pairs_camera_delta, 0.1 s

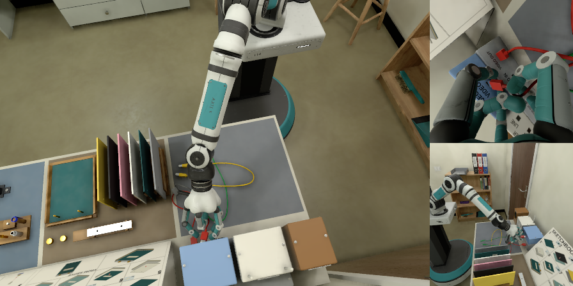R -32 272 808, 3 96 28, 99 -6 9, 40, tips 0 -23 145, 26 -8 108, 21 30 147, -14 20 147, 20 7 93. Base. Camera 927, -4 -40 -91

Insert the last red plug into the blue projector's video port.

position x=+0 y=+0 z=+0 grip=-3 thumb thumb_x=+0 thumb_y=+5 thumb_z=+0 index index_x=+0 index_y=+0 index_z=+0 middle middle_x=+0 middle_y=+0 middle_z=+0 ring ring_x=+2 ring_y=-3 ring_z=+0 little little_x=+0 little_y=+0 little_z=+0
